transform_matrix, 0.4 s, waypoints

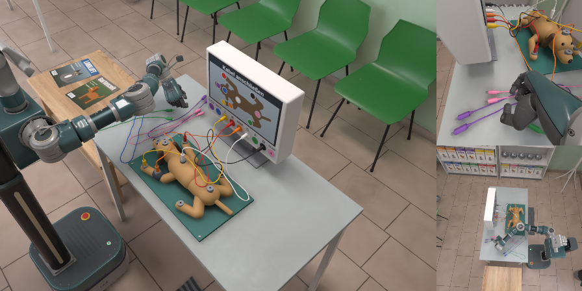R 683 -139 68, 49 -17 -85, -54 -83 -15, 13, tips 17 27 106, 18 67 107, 6 43 74, -10 40 66, -21 40 59. Base. Camera -143 -1164 1209, 48 48 -74, 71 -71 0
matrix: 0.679 -0.544 0.493 0.683 -0.538 -0.826 -0.169 -0.139 0.499 -0.150 -0.853 0.068; gripper: 0.013; thumb: 0.017 0.027 0.106; index: 0.018 0.067 0.107; middle: 0.006 0.043 0.074; ring: -0.010 0.040 0.066; little: -0.021 0.040 0.059
base: 0.000 0.000 0.000

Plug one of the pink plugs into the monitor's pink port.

matrix: 0.758 -0.518 0.396 0.686 -0.454 -0.855 -0.249 -0.178 0.468 0.009 -0.884 0.046; gripper: 0.012; thumb: 0.016 0.028 0.106; middle: 0.006 0.044 0.074; ring: -0.010 0.040 0.065
